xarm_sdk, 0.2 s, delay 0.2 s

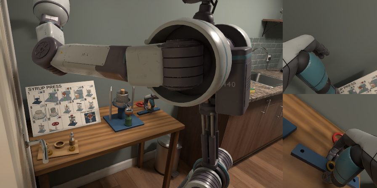R 543 -505 21, 0 0 -100, 95 -31 0, 31, tips 22 29 153, 30 81 154, 6 81 155. L 862 47 618, 0 0 -100, -94 33 1, 119, tips 21 14 152, 30 -130 154, 6 -130 154. Base. Camera -184 685 705, 52 -77 -37, -80 -59 8
right.set_servo_cartesian([542.5, -505.3, 21.1, -180.0, 0.2, 72.1])
right.set_gripper_position(224)
right.move_thumb(21.5, 29.4, 152.8)
right.move_index(29.9, 80.8, 154.4)
right.move_middle(5.8, 81.4, 154.5)
left.set_servo_cartesian([861.6, 46.9, 618.1, 179.7, 0.1, -109.5])
left.set_gripper_position(850)
left.move_thumb(21.4, 13.5, 151.9)
left.move_index(29.9, -129.6, 153.6)
left.move_middle(5.8, -130.1, 154.5)
base.move(0.0, 0.0, 0.0)

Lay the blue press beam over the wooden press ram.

right.set_servo_cartesian([534.8, -493.9, 37.5, -179.9, 0.2, 72.1])
right.set_gripper_position(98)
right.move_thumb(23.6, 53.2, 146.8)
right.move_index(29.9, 65.6, 149.3)
right.move_middle(5.8, 72.5, 151.5)
left.set_servo_cartesian([861.4, 46.9, 618.1, 179.7, 0.2, -109.5])
left.move_thumb(21.3, 13.5, 151.9)
base.move(0.1, 0.0, 0.0)
